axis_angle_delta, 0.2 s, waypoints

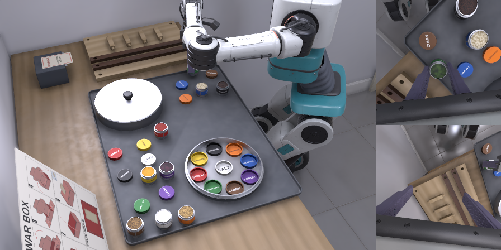R 514 -107 253, 0 0 -100, 0 100 0, 128. L 414 122 52, 0 0 -100, -2 100 0, 44. Base. Camera 100 1378 983, 19 -69 -69, -97 -25 -1

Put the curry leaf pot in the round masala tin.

right position: 0.0 0.0 0.0
left position: -0.5 1.9 3.0; rotation: 0.20 -0.09 -0.98 0.5; gripper: 3.4
base: 0.0 0.0 0.0
